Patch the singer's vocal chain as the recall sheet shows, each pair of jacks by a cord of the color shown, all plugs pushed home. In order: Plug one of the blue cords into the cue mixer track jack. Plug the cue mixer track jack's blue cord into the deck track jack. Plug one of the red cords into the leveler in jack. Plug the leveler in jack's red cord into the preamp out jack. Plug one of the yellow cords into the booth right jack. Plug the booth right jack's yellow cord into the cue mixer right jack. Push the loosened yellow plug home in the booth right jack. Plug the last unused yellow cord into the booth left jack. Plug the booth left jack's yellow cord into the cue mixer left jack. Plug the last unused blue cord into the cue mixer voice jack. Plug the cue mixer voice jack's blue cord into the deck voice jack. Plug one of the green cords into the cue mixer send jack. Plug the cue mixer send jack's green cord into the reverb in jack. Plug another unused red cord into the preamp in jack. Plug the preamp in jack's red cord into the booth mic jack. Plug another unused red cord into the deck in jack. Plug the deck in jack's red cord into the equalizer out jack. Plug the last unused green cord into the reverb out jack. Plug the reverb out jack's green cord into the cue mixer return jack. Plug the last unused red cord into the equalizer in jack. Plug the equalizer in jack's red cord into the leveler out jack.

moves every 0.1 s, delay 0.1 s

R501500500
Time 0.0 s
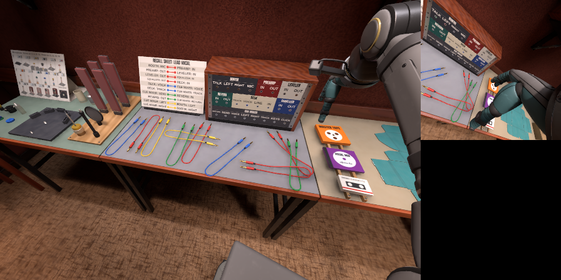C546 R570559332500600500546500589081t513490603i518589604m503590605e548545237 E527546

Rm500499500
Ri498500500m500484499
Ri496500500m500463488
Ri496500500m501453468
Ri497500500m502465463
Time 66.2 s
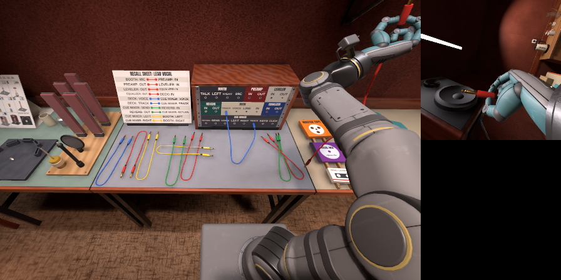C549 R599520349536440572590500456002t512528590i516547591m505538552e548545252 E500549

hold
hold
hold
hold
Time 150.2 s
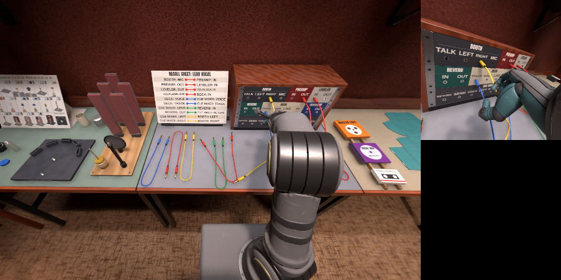C549 R562623382478585547571480568014t514521590i514558591m505537563e531549278 E500549

R483521473494471499500
R483525471493470499500
R483528470493470499500
R484528470493470498500
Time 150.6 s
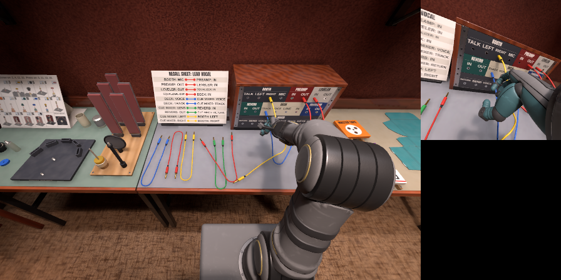C549 R556629373467588533544483588014t514521590i514558591m505537563e541547273 E500549

R483527471493470498500
R483527471494469497500
R482527470494469496500
R482528469495469496500
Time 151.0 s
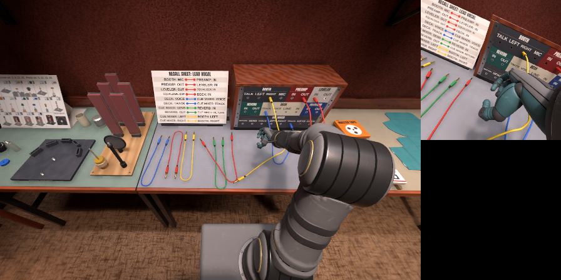C549 R549638362461591514512489599014t514521590i514558591m505537563e543548275 E500549

R481528469495470495500
R482527471496473496500
R484525475497477496500
R488520480498483497500
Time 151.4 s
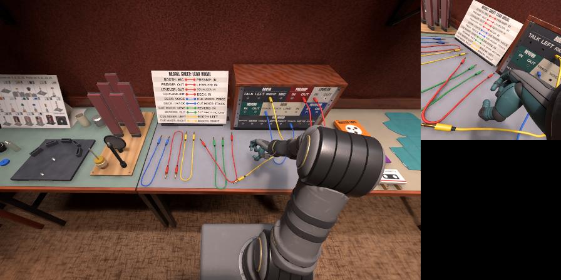C549 R543647352464593497479495598014t514521590i514558591m505537563e544549279 E500549

R491515486499488498500
R494509491499492499500
R496506494499495499500
hold
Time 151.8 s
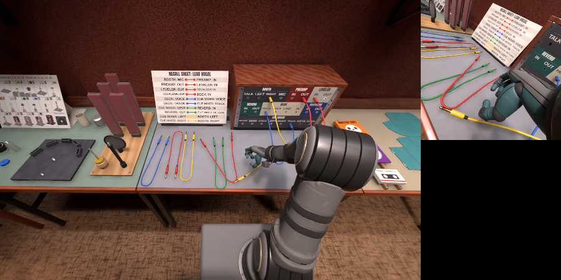C549 R541652347467594491465496594014t514521590i514558591m505537563e545550282 E500549

hold
R500500500500499500500
hold
hold
hold
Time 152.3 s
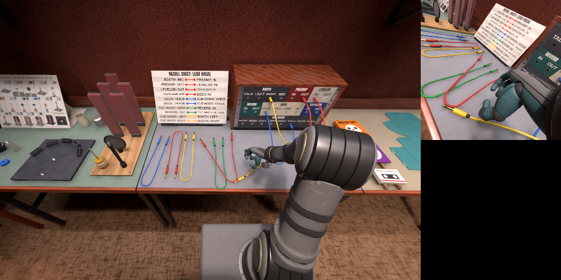C549 R540652346468594490463497593014t514521590i514558591m505537563e545551282 E500549

R501503500499499502500
R501507499498498505500
R502511498496496508500
R502513498494495511500
R502514498492493513500
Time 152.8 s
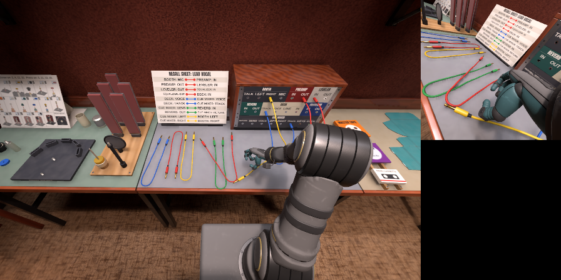C549 R540654346465593488461497592014t514521590i514558591m505537563e546552285 E500549

R502515498491492514500
R502517497491491515500
R502519496491491514500
R502520496493493511500
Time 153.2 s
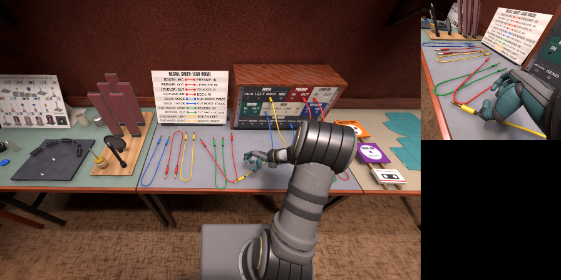C549 R540659344453585476454499589014t514521590i514558591m505537563e550559294 E500549

R502520496495496507500
R502517497
R501513497
R501508499
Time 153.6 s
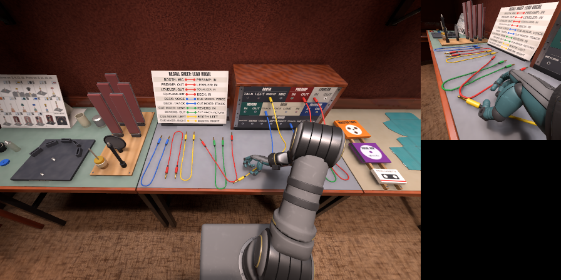C549 R541665343446578467448500586014t514521590i514558591m505537563e554567301 E500549

R500505499
hold
R501501500
hold
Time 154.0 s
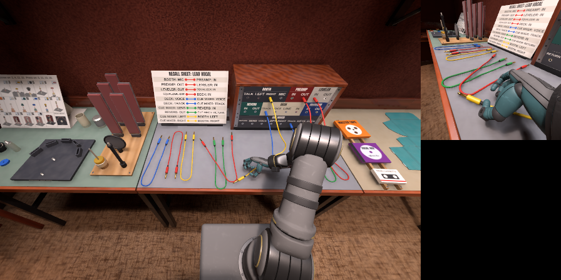C549 R541667342446578467448500586014t514521590i514558591m505537563e555568302 E500549

R501500500
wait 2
R498502498
R495504496
R490508493500501501500
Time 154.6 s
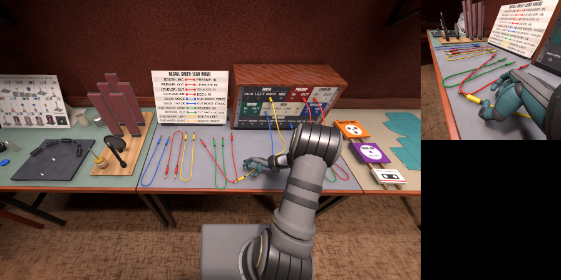C549 R541667342446578467448500586014t514521590i514558591m505537563e555568302 E500549

R487512491
R486515491499502501500
R488517492
R491516495
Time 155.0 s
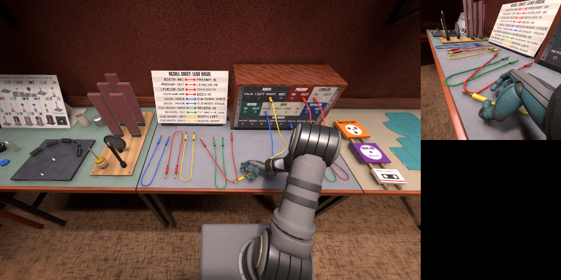C549 R537671340445577468449500586014t514521590i514558591m505537563e555569303 E500549

R495513497
R498509499
R500506499
hold
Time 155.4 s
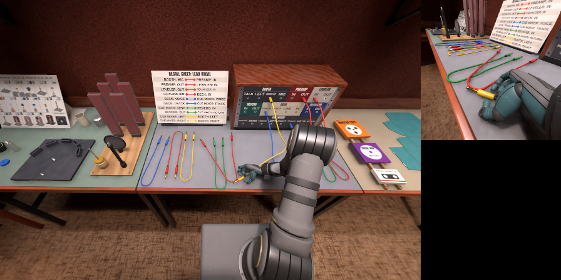C549 R535675338445577468450500587014t514521590i514558591m505537562e555571305 E500549

R500502500
Ri500500501
Rt499500501
hold
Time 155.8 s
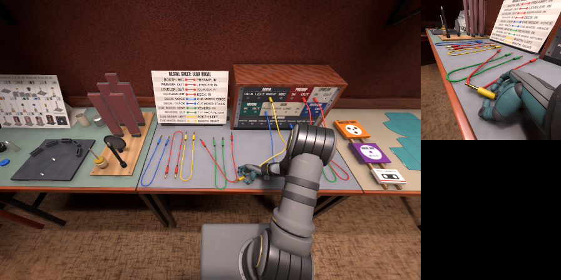C549 R535676338445577468450500587014t515521590i514558591m505537562e555571305 E500549

Rm501500500
hold
Rt498500501i499500501
hold
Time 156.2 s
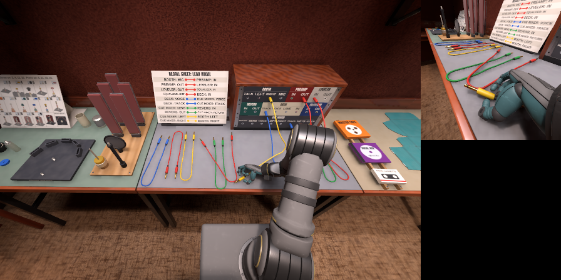C549 R535676338445577468450500587014t515521590i515557591m506536562e555571305 E500549

hold
Rm499500500
Rt500505500i501495501
Ri501495500
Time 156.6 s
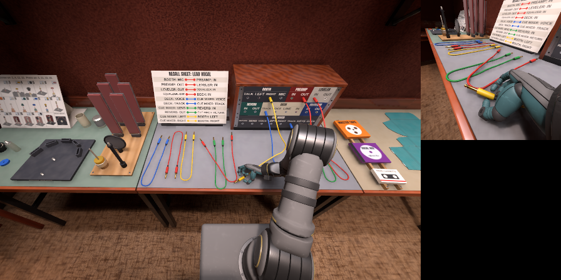C549 R535676339445577468450500587014t515521591i514557591m506536562e555571305 E500549

Ri501495500
Ri500495500
Rt499502500i500495500
Rt499502500i500495500
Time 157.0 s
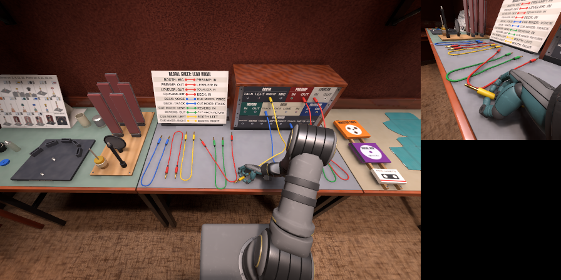C549 R535676338445577468450500587007t516525591i515552592m505536562e555571305 E500549

Rt499503500i500495500
Rt499498500i500497500
Rt500503498i501496498
Rt500508496i502492496m500500498
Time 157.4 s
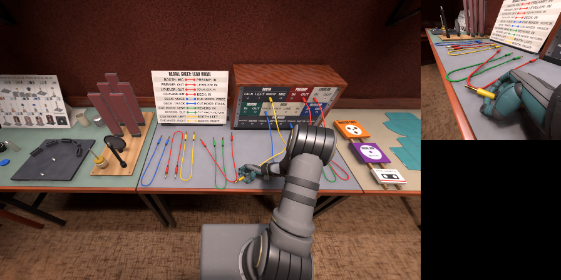C549 R535676339445577468450500587004t515526591i515548592m505536562e555571305 E500549

Rt500512495i502490494m500500497
hold
Ri501491495m500500497
hold
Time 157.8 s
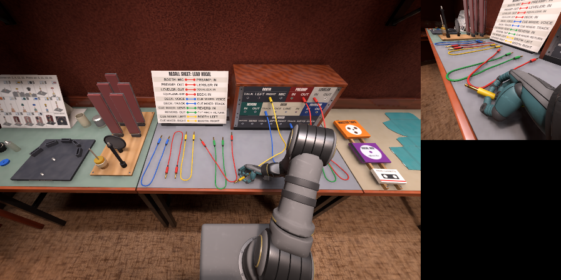C549 R535676338445577468450500587002t516527590i517546591m505537560e555572305 E500549

Rm500500497
Rt500511495
hold
Rm500500498
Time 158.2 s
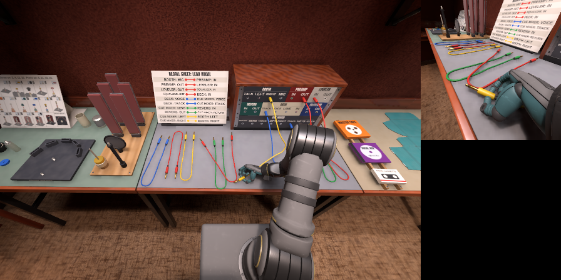C549 R535676338445577468450500587002t516527590i516546591m505537557e555572305 E500549

hold
hold
R501497501m500500498
R501493501
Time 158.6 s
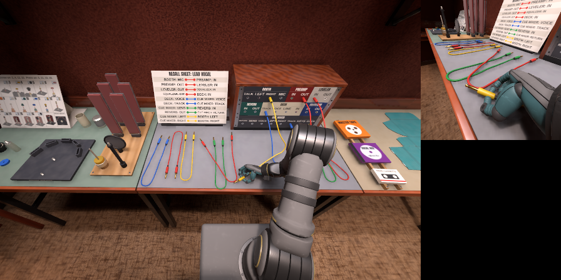C549 R535676338445577468450500587002t516527590i516546591m505537555e555572305 E500549

R503485503500501501500
R506477505500503501500t500507498i501493497m500501499
R513466510502509501500t501505499i501496498
R520458515504515501500
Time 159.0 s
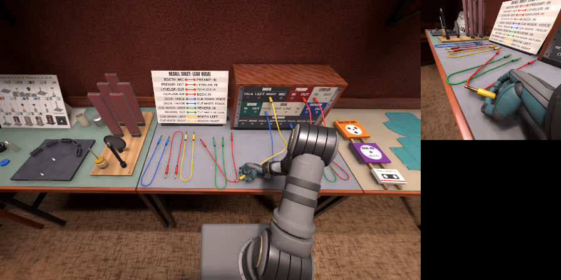C549 R535672339444577468451500587002t514527590i516546591m505537553e555569303 E500549

R525453520506523501500t501505498
R528453523506527501500
R529455524507530500500
R528457523507531499500
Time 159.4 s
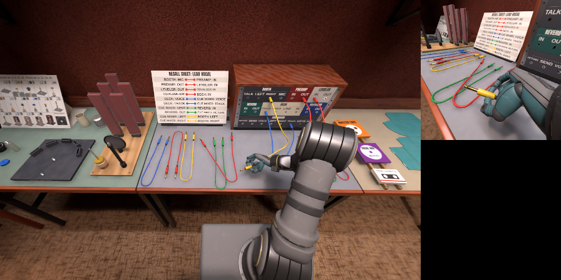C549 R542658345438577485470495595003t515527590i516547592m505538553e554560294 E500549

R526460522507532499500
R525462521507532498500
R524466521507532498500
R525469522507532497500
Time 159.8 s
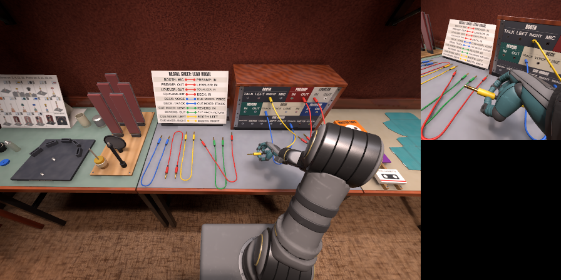C549 R551645354439578513505487599003t515527590i516547592m505538553e550552284 E500549

R526475523507532496500t501506498i501494497
R528482525507532495500t501505498i501495497
R529492526506531495500t501506498i501494497
R530502527505531495500t501507497i501493496
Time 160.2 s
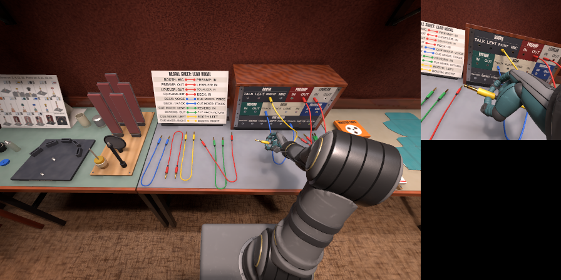C549 R561635363454578543543477588003t515527590i516547592m505538553e546548276 E500549

R529511527504532494500t501509496i501492495
R529518527504532493500t501510496i500491495
R528523526503532493500t501510495i500490494
R529525526503532492500t502511495
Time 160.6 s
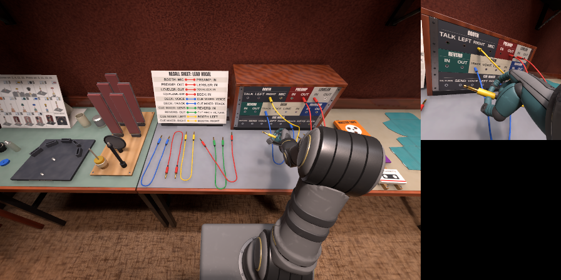C549 R570637371474578557566471570002t515528590i516547591m505538553e544550281 E500549

R530526526502533492500i502490494
R530527527502533491500
R532528529501533491500
R533530531500532490500
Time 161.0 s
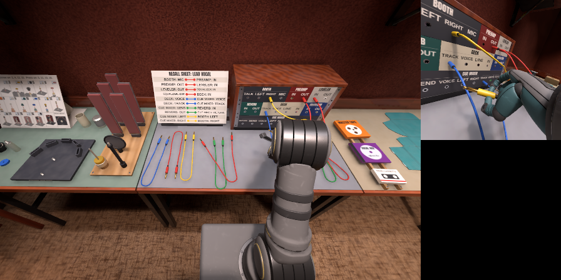C549 R581646380501577564584464541002t515528590i516546591m505538553e538558295 E500549

R535531535500531491500
R535533537499529492500
R533533537499523494500
R529531534499517495500
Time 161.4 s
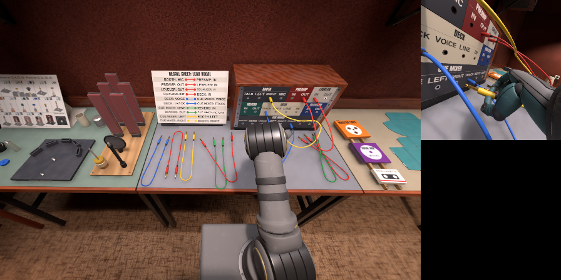C549 R593655390530575558589456511002t515528590i516546591m505538553e531576310 E500549

R521523529499510497500
R513515524
R507507518
R503503513t501507497i502493496
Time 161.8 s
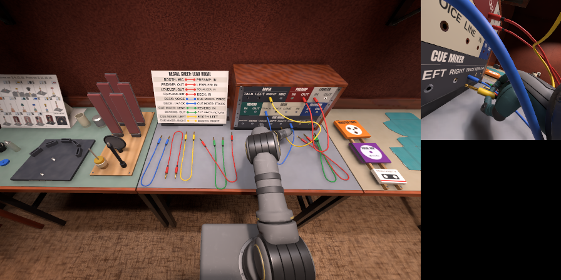C549 R600663400542575552588453498002t515528590i516546591m505538553e536592318 E500549

R501501508t501504499i501496498
R501500505i500495498
hold
Rt500505498
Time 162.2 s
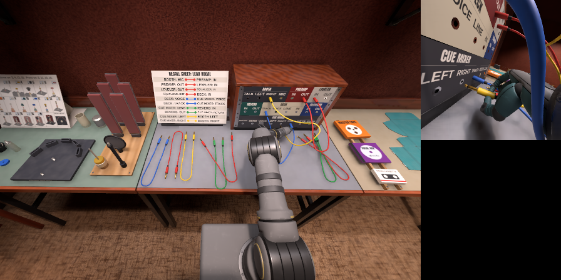C549 R601664404542575552588452498003t515527590i516547592m505538553e538596319 E500549

hold
hold
hold
hold
